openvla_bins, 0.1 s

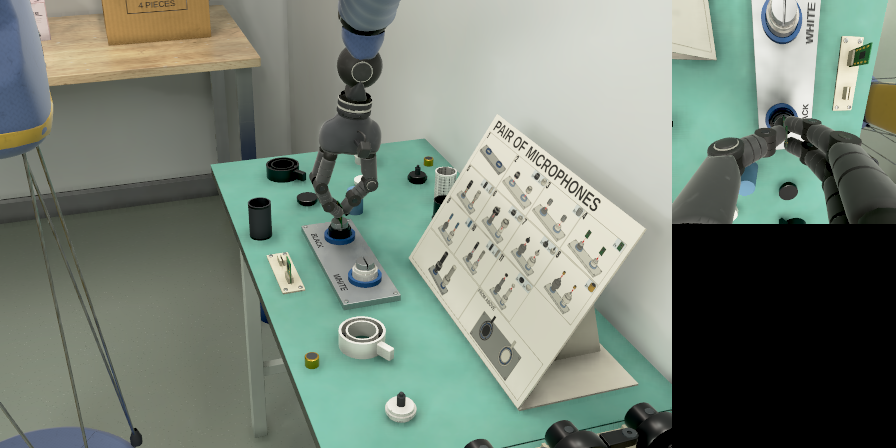R 10 -36 1512, -11 88 46, -97 1 -26, 0, tips 0 -8 176, 15 10 177, -15 11 177. Base. Camera 1576, 0 -88 -48

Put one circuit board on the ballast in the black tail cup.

128 130 129 128 128 128 1 128 128 128 128 128 128 128 128 128 128 128 128
